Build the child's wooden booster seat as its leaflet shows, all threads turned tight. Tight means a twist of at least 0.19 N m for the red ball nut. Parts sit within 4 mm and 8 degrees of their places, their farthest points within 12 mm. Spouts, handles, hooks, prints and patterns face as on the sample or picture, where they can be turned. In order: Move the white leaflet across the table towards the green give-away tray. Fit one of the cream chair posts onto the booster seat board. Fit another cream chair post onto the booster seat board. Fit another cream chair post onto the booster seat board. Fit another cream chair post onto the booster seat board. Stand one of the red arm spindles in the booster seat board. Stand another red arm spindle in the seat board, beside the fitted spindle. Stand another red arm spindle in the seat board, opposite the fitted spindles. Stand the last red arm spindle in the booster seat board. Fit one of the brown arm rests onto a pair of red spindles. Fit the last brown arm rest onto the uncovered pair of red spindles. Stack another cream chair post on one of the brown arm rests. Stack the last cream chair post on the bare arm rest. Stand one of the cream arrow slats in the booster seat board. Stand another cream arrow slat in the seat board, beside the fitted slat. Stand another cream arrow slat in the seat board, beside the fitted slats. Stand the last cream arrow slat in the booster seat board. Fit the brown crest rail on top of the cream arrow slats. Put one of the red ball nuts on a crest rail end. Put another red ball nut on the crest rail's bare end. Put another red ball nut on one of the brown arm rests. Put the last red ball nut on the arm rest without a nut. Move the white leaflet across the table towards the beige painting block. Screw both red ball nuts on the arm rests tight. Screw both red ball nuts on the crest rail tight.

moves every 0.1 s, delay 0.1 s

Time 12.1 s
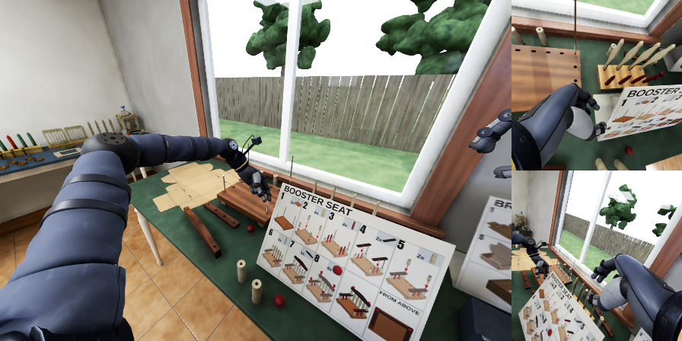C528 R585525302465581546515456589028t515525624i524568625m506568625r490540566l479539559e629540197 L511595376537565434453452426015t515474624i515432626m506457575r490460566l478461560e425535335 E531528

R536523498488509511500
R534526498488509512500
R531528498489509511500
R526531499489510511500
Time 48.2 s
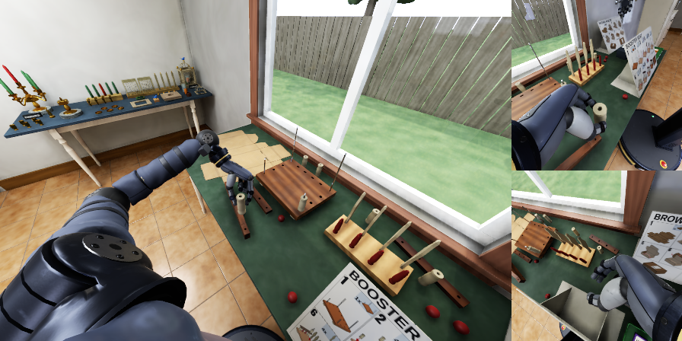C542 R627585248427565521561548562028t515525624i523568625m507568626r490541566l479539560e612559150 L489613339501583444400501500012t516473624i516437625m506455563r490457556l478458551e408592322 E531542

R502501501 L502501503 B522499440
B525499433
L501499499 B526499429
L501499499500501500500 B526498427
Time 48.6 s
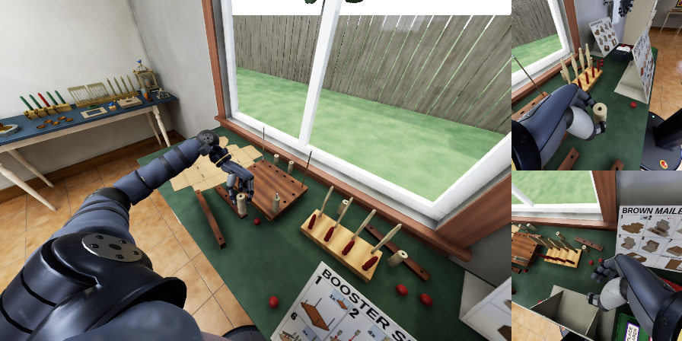C542 R627585247427565521561549562028t515525624i523568625m507568626r490541566l479539560e611559148 L489613339501583444400501500012t516473624i516437625m506455563r490457556l478458551e409591323 E531542

B526498428
B524499435
B521499444
B517499452
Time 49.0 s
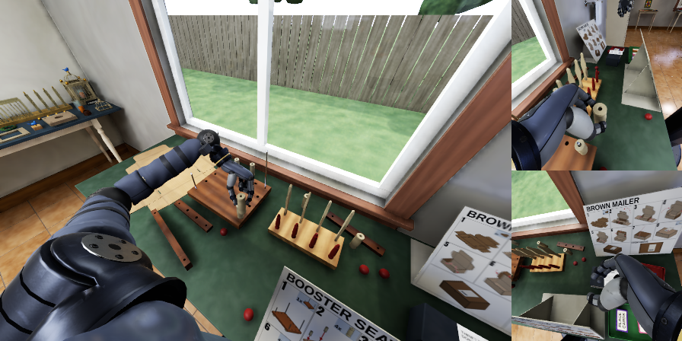C542 R627585247427565521561549562028t515525624i523568625m507568626r490541566l479539560e612559150 L489613339501583444400501501012t516473624i516437625m506455563r490457556l478458551e406592319 E531542

B513499464
R499500500 B508500480
L498500499500499500500
R498499501 L497500500
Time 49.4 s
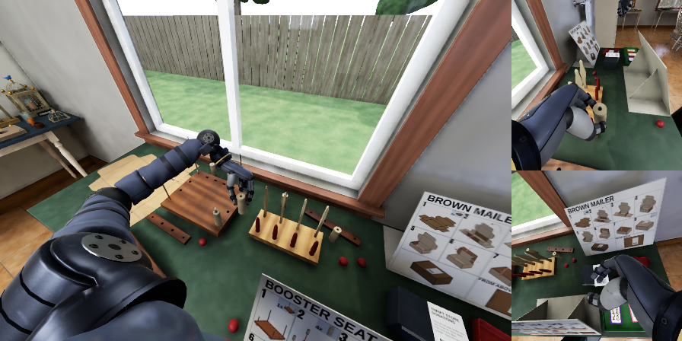C542 R626585247427565521561549562028t515525624i523568625m507568626r490541566l479539560e612559150 L489613339500583444400501501012t516473624i516437625m506455563r490457556l478458551e405592319 E531542

hold
hold
hold
hold
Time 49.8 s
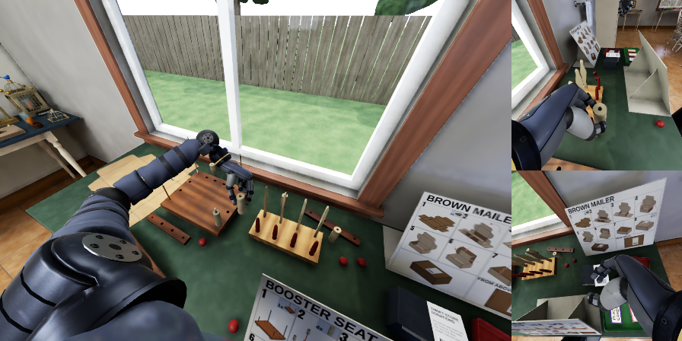C542 R627585247427565521561549562028t515525624i523568625m507568626r490541566l479539560e613559150 L489613339501583444400501500012t516473624i516437625m506455563r490457556l478458551e405591319 E531542

E512499
E537498
E564497
E577497
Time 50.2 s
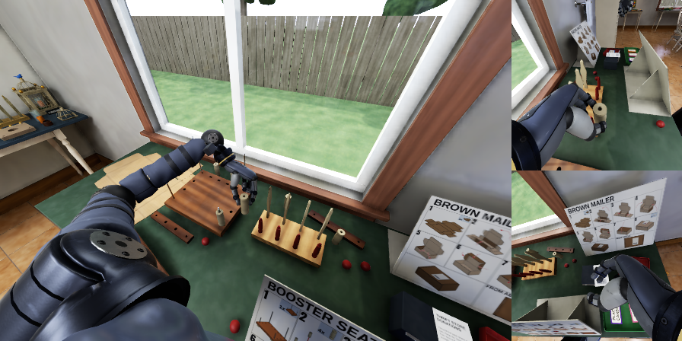C542 R628585236429565527566549557028t515525624i523568625m507568626r490541566l479539560e605559141 L498613340496583444400501508012t516473624i516437625m506455563r490457556l478458551e413592327 E536541

E568498
hold
hold
hold
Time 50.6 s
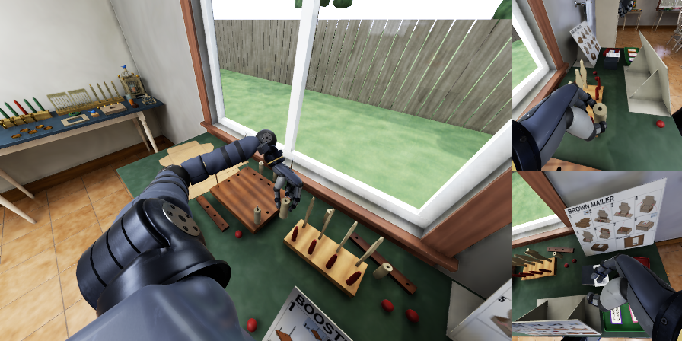C541 R625585202439565545579549537028t515525624i523568625m507568626r490541566l479539560e578559116 L527613336482583447406501534012t516473624i516437625m506455563r490457556l478458551e442592346 E551541

hold
hold
hold
hold
L494498506500497500500
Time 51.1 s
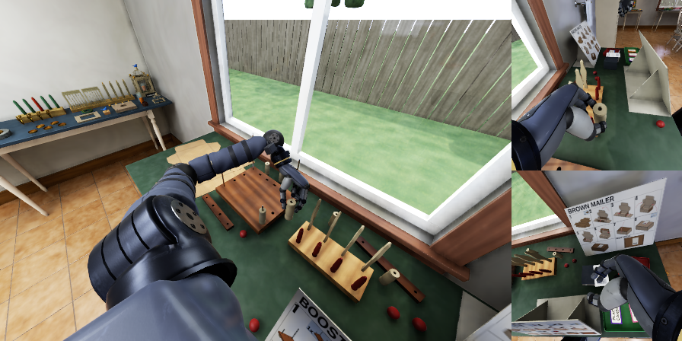C541 R625585201439565546579549536028t515525624i523568625m507568626r490541566l479539560e577559115 L528613336481583447406501535012t516473624i516437625m506455563r490457556l478458551e443592346 E552541

L486496513500494500500t501480494
L476497522500490500500
L468499530500487500500
L465499533500487500500
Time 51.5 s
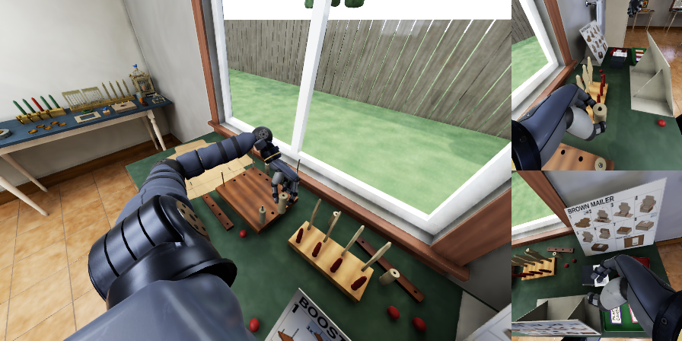C541 R625585201439565546579549536028t515525624i523568625m507568626r490541566l479539560e577559115 L519612345489583445402501522012t515473624i516437625m506455563r490457556l478458551e431584345 E552541

L466499532500487500500e468470491
L466499532501487500500e474487487
L465500533501487500500e480504484
L462500534500486501500
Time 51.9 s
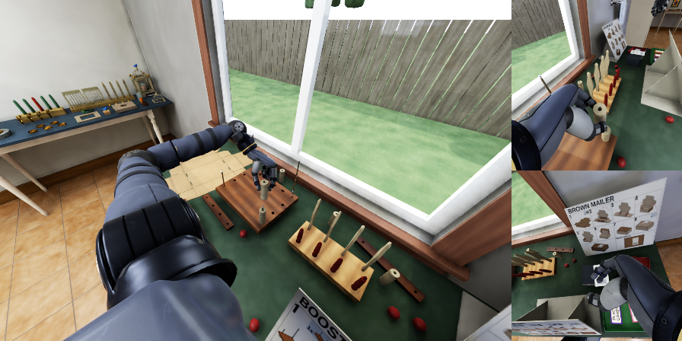C541 R625585201439565546579549536028t515525624i523568625m507568626r490541566l479539560e577559115 L505612360501583445400502501012t515473624i516437625m506455563r490457556l478458551e419577339 E552541

L461500536500485501500
L460501536500485501500
L460501536500485501500e493507490
L461500535500485500500e495503494
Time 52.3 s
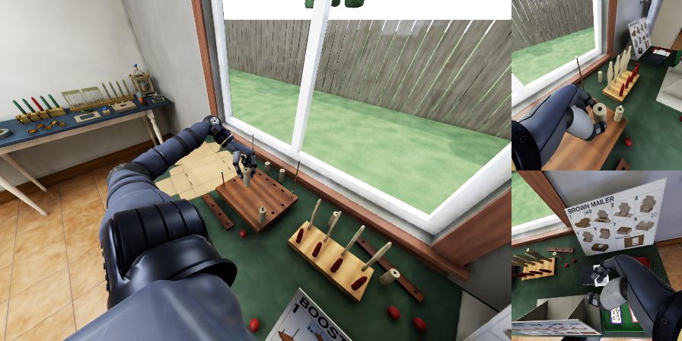C541 R625585201439565546579549536028t515525624i523568625m507568626r490541566l479539560e577559115 L490611374512583446402501481012t515473624i516437625m506455563r490457556l478458551e416582334 E552541

L462500535500486500500e497501496
L461501535500486501500e499499500
L461501536500485501500e500496502
L463503534500486501500e501494504
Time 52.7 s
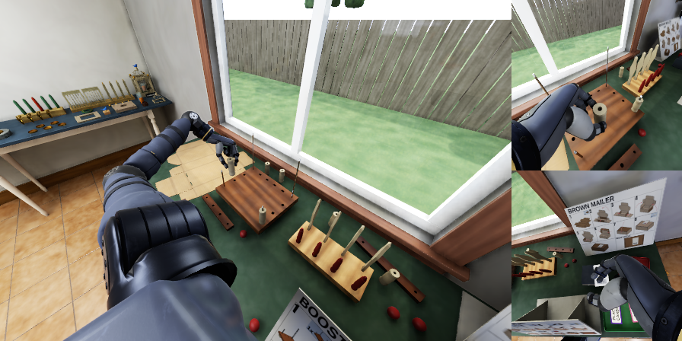C541 R625585201439565546579549536028t515525624i523568625m507568626r490541566l479539560e577559115 L473611390524583450409502459012t515473624i516437625m506455563r490457556l478458551e414582333 E552541

L466506531500487501500e502493504
L475511522500490500500
L488515511500495500500
L496514504
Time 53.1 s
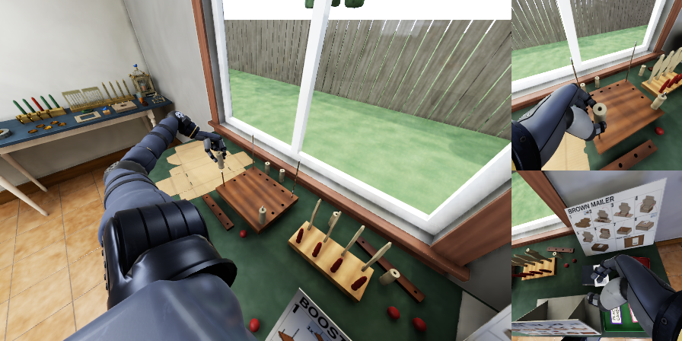C541 R625585201439565546579549536028t515525624i523568625m507568626r490541566l479539560e577559115 L461614402532583455417502444012t515473624i516437625m506455563r490457556l478458551e415580334 E552541

hold
hold
hold
L501501499500500501500
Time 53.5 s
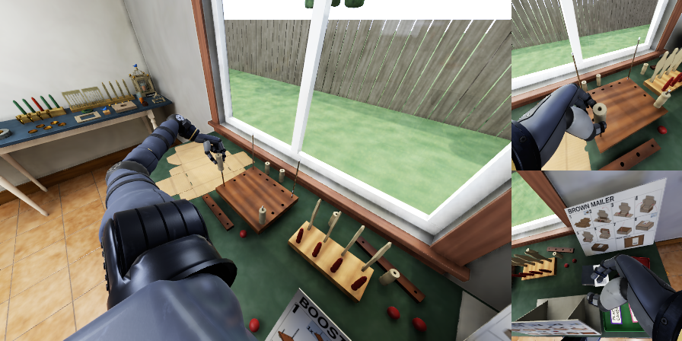C541 R625585201439565546579549536028t515525624i523568625m507568626r490541566l479539560e577559115 L461617402532583455417502444012t515473624i516437625m506455563r490457556l478458551e416581335 E552541

L502503500499500501500
L501505500
L501505500
L500506500
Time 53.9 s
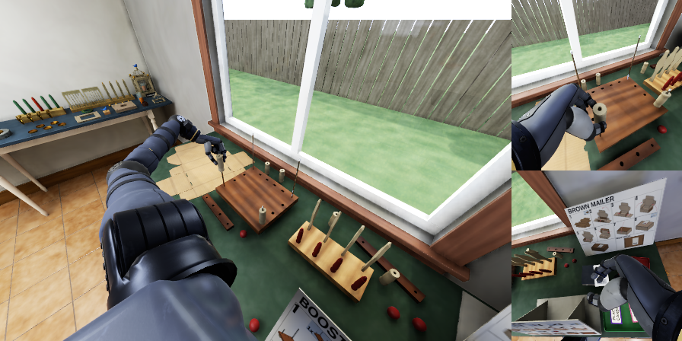C541 R625585201439565546579549536028t515525624i523568625m507568626r490541566l479539560e577559115 L461619402531583454417500444012t515473624i516437625m506455563r490457556l478458551e416581335 E552541

L500505500
L500503500
hold
hold
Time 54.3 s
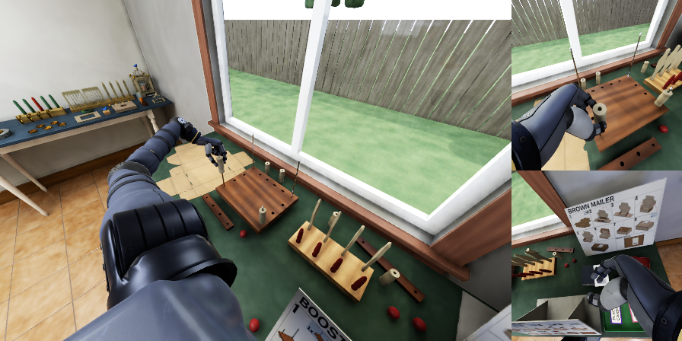C541 R625585201439565546579549536028t515525624i523568625m507568626r490541566l479539560e577559115 L461620402531583454417500444012t515473624i516437625m506455563r490457556l478458551e416581335 E552541

L500507500
L500516500
L500525500
L499530500
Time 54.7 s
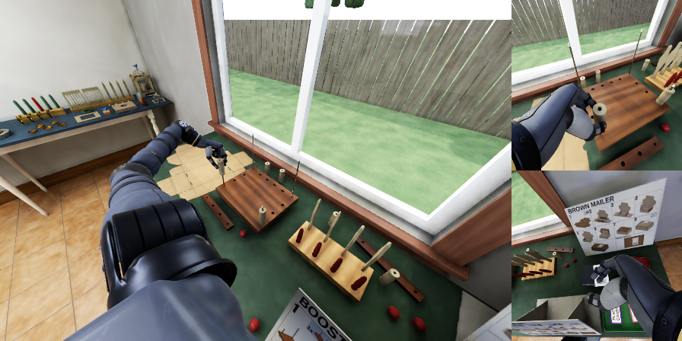C541 R625585201439565546579549536028t515525624i523568625m507568626r490541566l479539560e577559115 L461626402531583454417500444012t515473624i516437625m506455563r490457556l478458551e418584335 E552541

L500533500
L500532500
L500527499
L500522500
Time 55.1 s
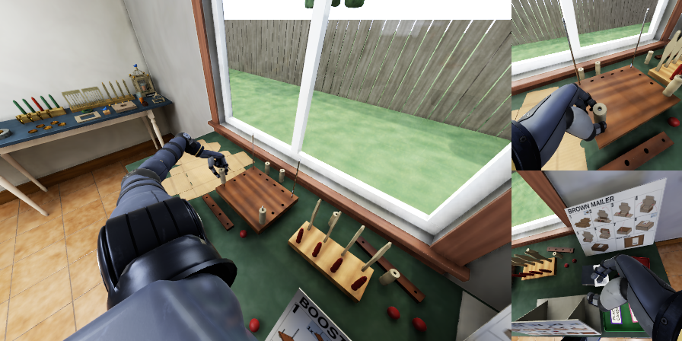C541 R625585201439565546579549536028t515525624i523568625m507568626r490541566l479539560e577559115 L461639402531583454417501444012t515473624i516437625m506455563r490457556l478458551e421588336 E552541

L500516500
L500510500t501484496i502514496
Lt500495499i500505499
Lt500501500i500499500
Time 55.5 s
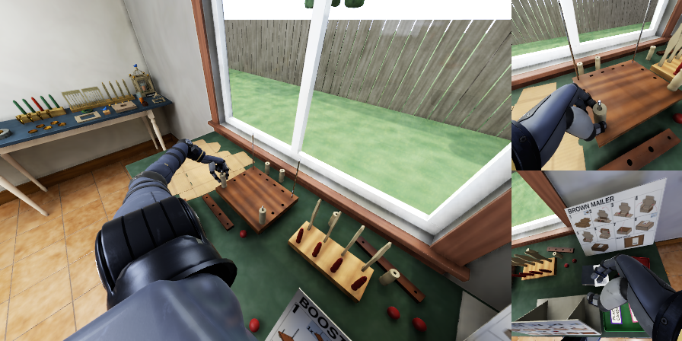C541 R625585201439565546579549536028t515525624i523568625m507568626r490541566l479539560e577559115 L461645402532583454417501444012t515473624i515437626m506455563r490457556l478458551e424591336 E552541

Lt500502500i500498500
Lt500503500i500497500
L500501500t500504500i500496500
Lt500508500i500491500m500501505r500502503l501502502
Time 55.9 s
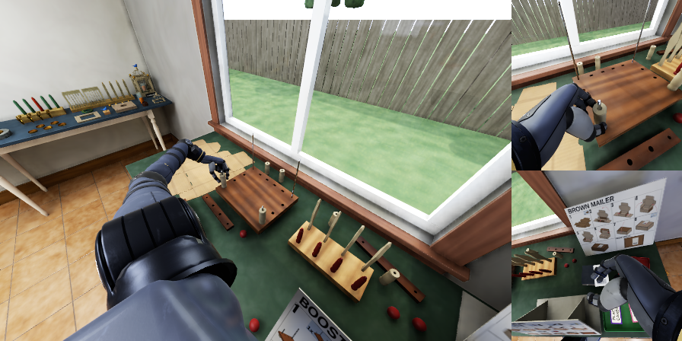C541 R625585201439565546579549536028t515525624i523568625m507568626r490541566l479539560e577559115 L461645402531583454417500444017t515476624i515433626m506455563r490457556l478458551e424591336 E552541

Lt500505500m500502507r500504505l500501502
Lm500501508r500501505l501502505
Lm500500506r500501503l500501504
Lm500500504r500500502
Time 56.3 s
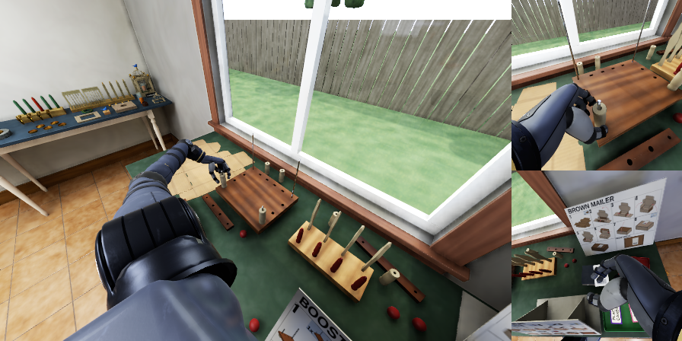C541 R625585201439565546579549536028t515525624i523568625m507568626r490541566l479539560e577559115 L461645402531583454417501444025t515481624i515426626m506456571r490459561l479460556e424591336 E552541

Lm500500503r500500502l500500502
Lr500500502
Lr500500502l500500502
Lr500500502
L499499501r500500502
L496492505r500500502l501500501
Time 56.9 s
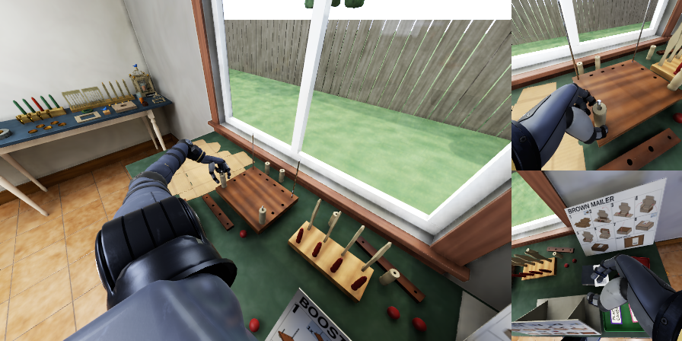C541 R625585201439565546579549536028t515525624i523568625m507568626r490541566l479539560e577559115 L461645402531583454417501444026t515482624i515425626m506456574r490459564l478461559e424591336 E552541

L493482508
L490472507503502500500e493482504
L487466503507505499500e486482498
L486467494511507498500e479492488
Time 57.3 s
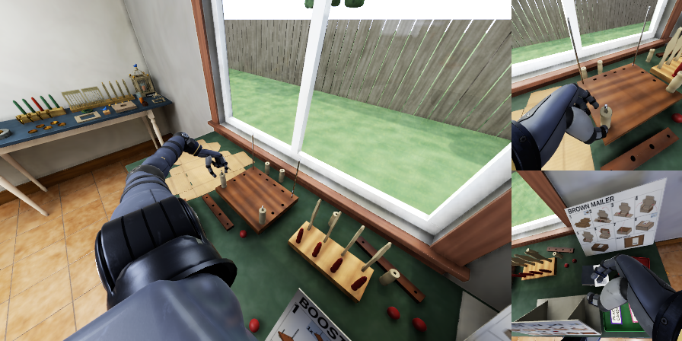C541 R625585201439565546579549536028t515525624i523568625m507568626r490541566l479539560e577559115 L457634405530585458415504447026t515481624i515425626m506456574r490459566l479461559e421585338 E552541

L487471486513509497500
L487472482515510497500
L487472482515511497500
L487472482515511498500
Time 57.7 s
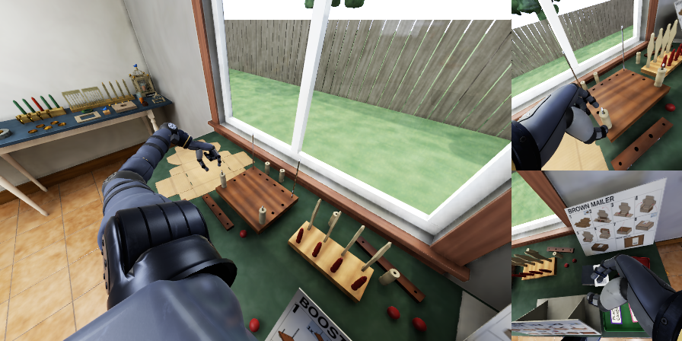C541 R625585201439565546579549536028t515525624i523568625m507568626r490541566l479539560e577559115 L452623400529591471410516460026t515481624i515425626m506456574r490459566l479461559e414585330 E552541

L487472482515510498500
L486472482514510497500
L486473483514511497500
L487473483515511497500
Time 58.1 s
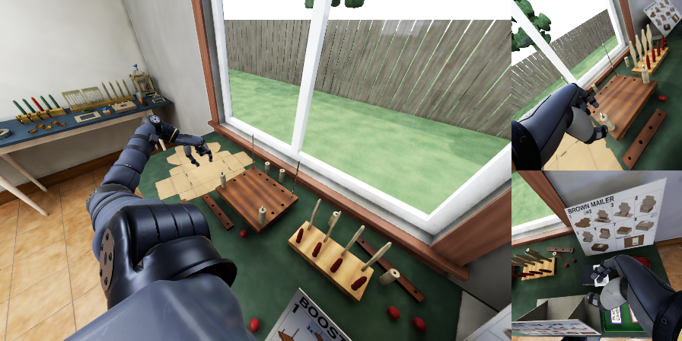C541 R625585201439565546579549536028t515525624i523568625m507568626r490541566l479539560e577559115 L445611393529595489406527480026t515481624i515425626m506456574r490459566l479461559e408589322 E552541

L489474483514509497500e493504486
L498480489510501496500
L509487497506492495500
L517495505501486495500
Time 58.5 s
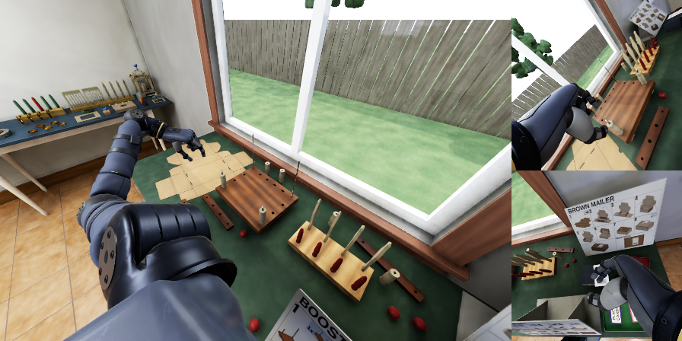C541 R625585201439565546579549536028t515525624i523568625m507568626r490541566l479539560e577559115 L443600388534594505406534491026t515481624i515425626m506456574r490459566l479461559e405592316 E552541

L520502509497484495500e507517492
L521505511496483495500e508518493
L522506511496482495500
L521505510496482495500
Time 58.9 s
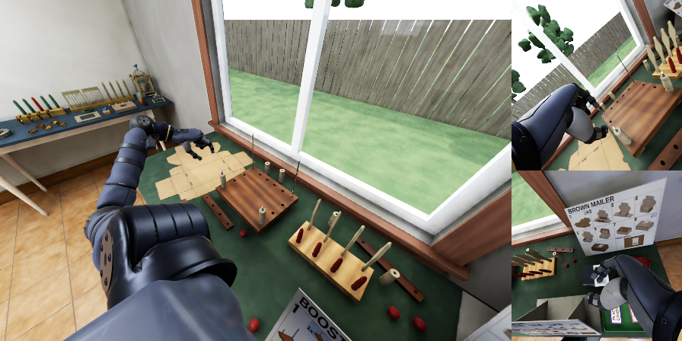C541 R625585201439565546579549536028t515525624i523568625m507568626r490541566l479539560e577559115 L452601392538592511414540468026t515481624i515425626m506456574r490459566l479461559e407599311 E552541

L521504509496483495500
L521505509496483495500
L522505510496482495500
L521505510496482495500
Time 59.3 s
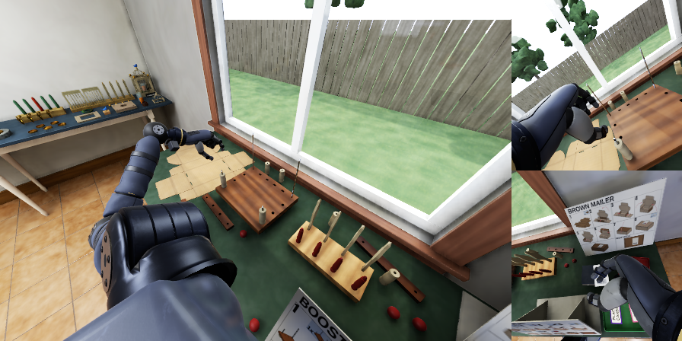C541 R625585201439565546579549536028t515525624i523568625m507568626r490541566l479539560e577559115 L462603396541590515429542443026t515481624i515425626m506456574r490459566l479461559e409604308 E552541

L521505510497482496500
L521505510497482496500
L521505510496483495500
L522505510496483495500
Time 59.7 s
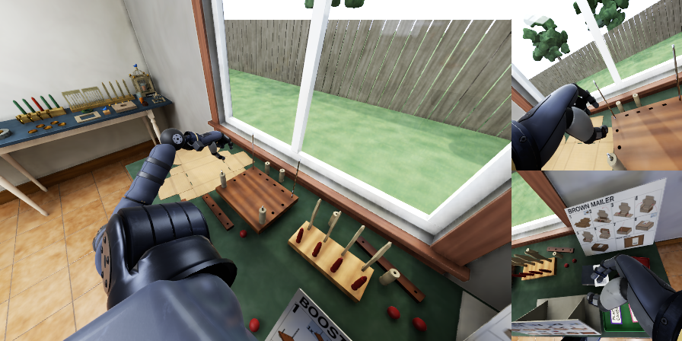C541 R625585201439565546579549536028t515525624i523568625m507568626r490541566l479539560e577559115 L471605401542588522450543424026t515481624i515425626m506456574r490459566l479461559e411607307 E552541

L522505510496482495500
L521505510496482495500
L521505510496482495500
L522505510496482496500
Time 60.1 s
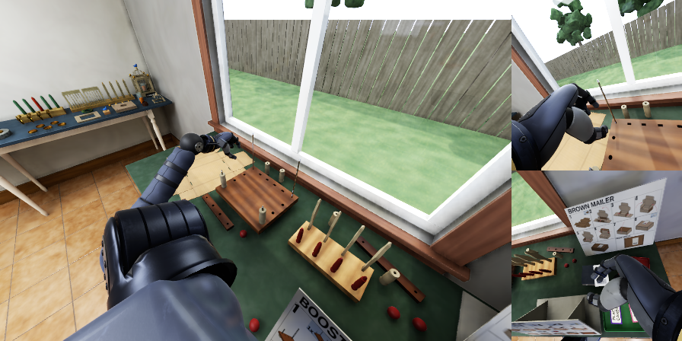C541 R625585201439565546579549536028t515525624i523568625m507568626r490541566l479539560e577559115 L482608406542586528479540411026t515481624i515425626m506456574r490459566l479461559e418612310 E552541

L522505510496482496500
L521505510496482495500
L521505510496482495500
L521505511496482496500
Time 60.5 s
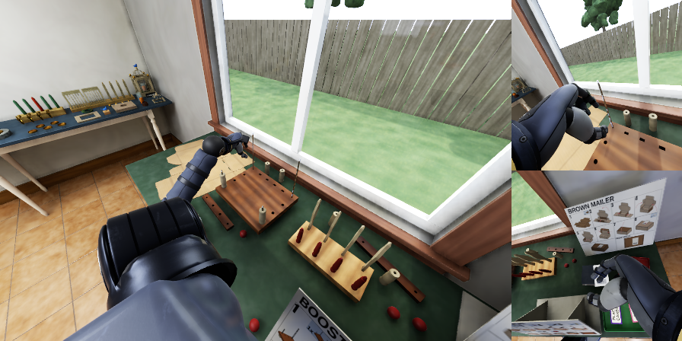C541 R625585201439565546579549536028t515525624i523568625m507568626r490541566l479539560e577559115 L491610410540585533503535406026t515481624i515425626m506456574r490459566l479461559e428617314 E552541

L521505511496483496500
L522505510496483496500
L522504510496482496500
L521505511496482495500
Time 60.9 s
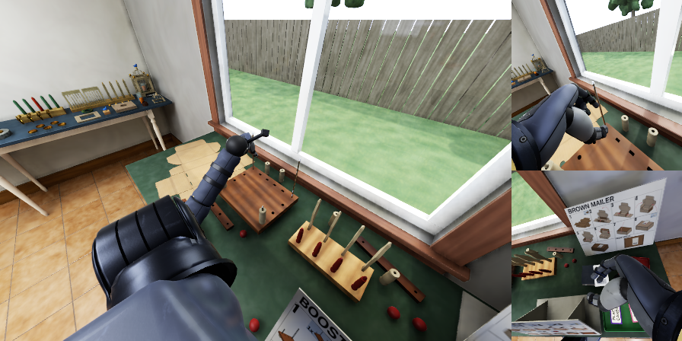C541 R625585201439565546579549536028t515525624i523568625m507568626r490541566l479539560e577559115 L501612416535585539534527410026t515481624i515425626m506456574r490459566l479461559e449622322 E552541

L521506511496482495500
L519510512496483497500
L516516513495483498500
L511524516493483498500
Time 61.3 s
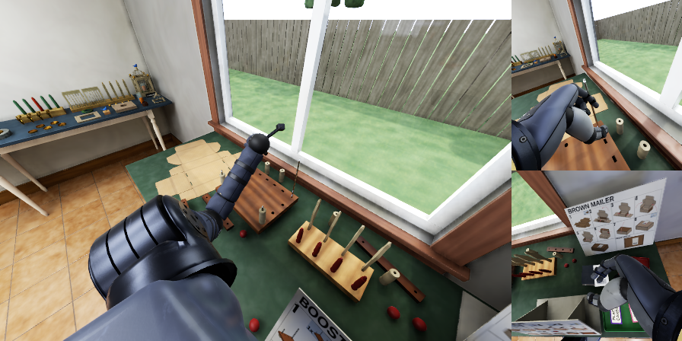C541 R625585201439565546579549536028t515525624i523568625m507568626r490541566l479539560e577559115 L510617421529586541558518421026t515481624i515425626m506456574r490459566l479461559e467622326 E552541

L508531518492483498500
L506536519492483499500
L504537519492484499500
L504537519493485499500
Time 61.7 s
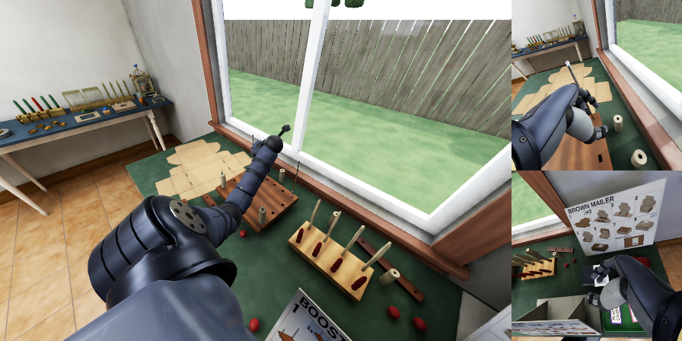C541 R625585201439565546579549536028t515525624i523568625m507568626r490541566l479539560e577559115 L512630428522590538575509434026t515481624i515425626m506456574r490459566l479461559e478619329 E552541

L504535518493486499500
L504529513495491500500
L503521508
L501511503500499500500
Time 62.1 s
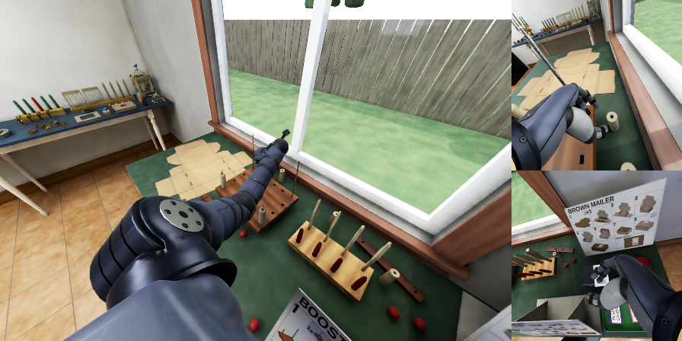C541 R625585201439565546579549536028t515525624i523568625m507568626r490541566l479539560e577559115 L514645435517593533585503447026t515481624i515425626m506456574r490459566l479461559e489611334 E552541

L500503501
hold
hold
L501508503
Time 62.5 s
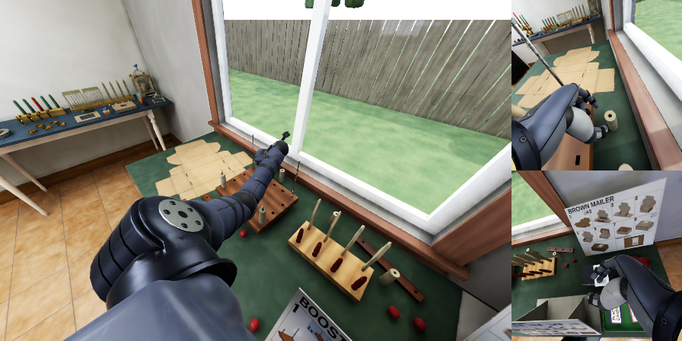C541 R625585201439565546579549536028t515525624i523568625m507568626r490541566l479539560e577559115 L514646435517593533585503448026t515481624i515425626m506456574r490459566l479461559e489611335 E552541

L503516506
L505521507500500499500
L505523508
L504521507
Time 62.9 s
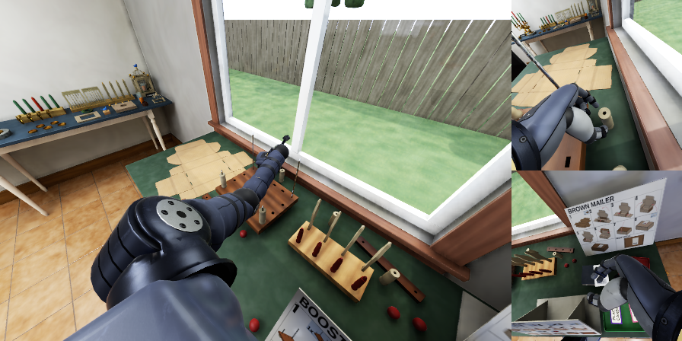C541 R625585201439565546579549536028t515525624i523568625m507568626r490541566l479539560e577559115 L516655438517593533585503448026t515481624i515425626m506456574r490459566l479461559e492607337 E552541

L503515505
L502508503500501499500
L501502501
L500500500500500500500
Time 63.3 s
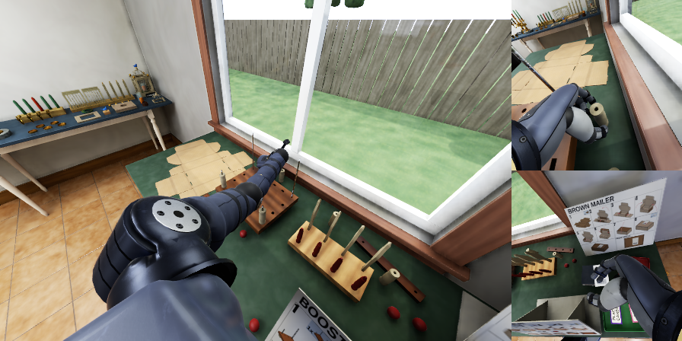C541 R625585201439565546579549536028t515525624i523568625m507568626r490541566l479539560e577559115 L517659440518593533585502447026t515481624i515425626m506456574r490459566l479461559e494604338 E552541

Lt500496500i500505500
hold
Lt500496500i500505500
Lt500496500i500506500
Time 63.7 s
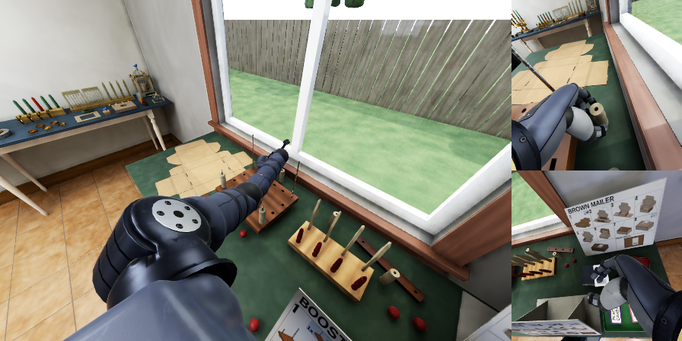C541 R625585201439565546579549536028t515525624i523568625m507568626r490541566l479539560e577559115 L517659440518593533585502447020t515478624i516430626m506456574r490459566l479461559e494604338 E552541

Li500506500
Lt500497500i500506500
Lt500497500i500506500
Lt500496500i500506500
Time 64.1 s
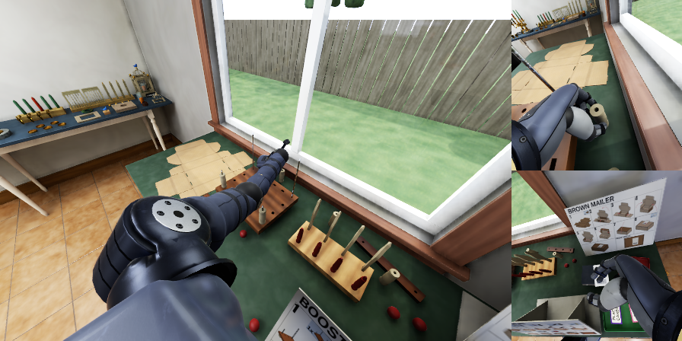C541 R625585201439565546579549536028t515525624i523568625m507568626r490541566l479539560e577559115 L517659440518593533585502447014t515475624i516435626m506456574r490459566l479461559e494604338 E552541

Lt500497499i500505498
Lt501489497i502511496m500500498r500500498l500500498
Lt501481495i503518493m500500497r500500497
Lt501479494i503518493l501500497
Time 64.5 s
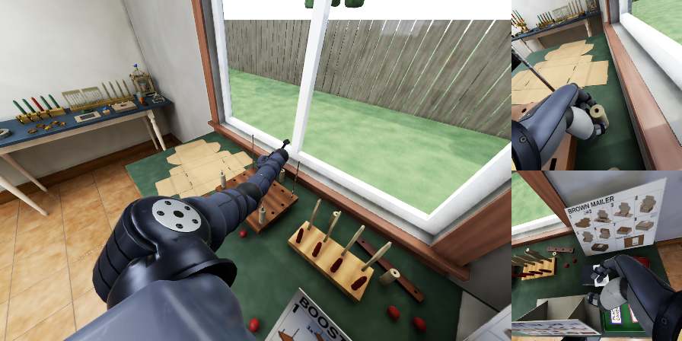C541 R625585201439565546579549536028t515525624i523568625m507568626r490541566l479539560e577559115 L517659440518593533585502447012t515474624i516438625m506456572r490459564l479461558e494604338 E552541

Li503519493m500500497r500500497
Lt502480494m500500497r500500497l501500498
Lm500500497l500500498
Lm500500497r500500497l500500498
hold
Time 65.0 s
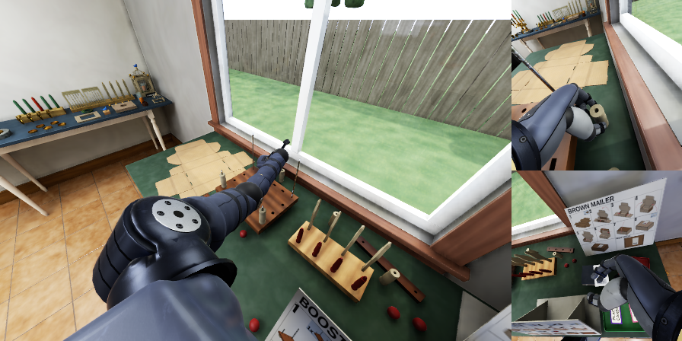C541 R625585201439565546579549536028t515525624i523568625m507568626r490541566l479539560e577559115 L517659440518593533585502447012t515474624i516438625m507456568r490460560l479460555e494604338 E552541

L500498500m500500497r500499497l500499498
L500489499
L500478498500501500500m500500497r500499498l500499498
L502466493500505500500
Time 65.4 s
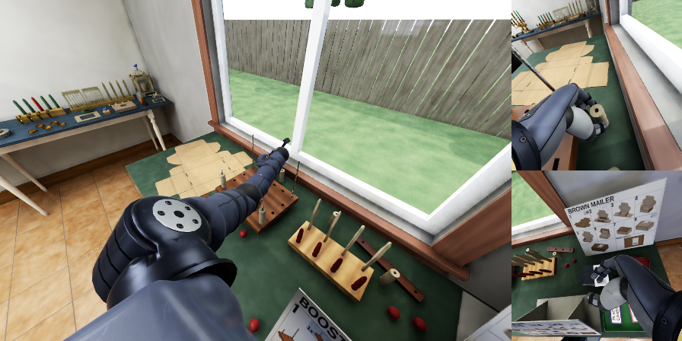C541 R625585201439565546579549536028t515525624i523568625m507568626r490541566l479539560e577559115 L517654439518593533585502447012t515474624i516438625m507456565r490459558l479459552e493606337 E552541

L504457486500510500500m500499498r499499498l500499499e484517490
L505452481499513500500
L504451479499514500500
L503451479499515500500
